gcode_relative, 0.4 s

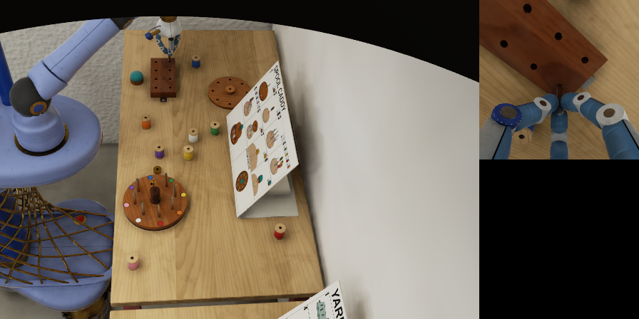R 440 444 85, 0 1 -100, -21 98 1, 5, tips 0 -9 148, 9 5 148, -10 6 148. Base. Camera 482 -1202 1512, 10 62 -78, 100 -7 7

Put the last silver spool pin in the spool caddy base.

G91 G1 X-0.4 Y-0.7 Z17.9 A0.0 B0.0 C0.0 S0.0
M100 (thumb) 0.0 6.2 -6.3
M100 (index) -15.1 -7.6 -9.3
M100 (middle) 14.2 -7.5 -9.3
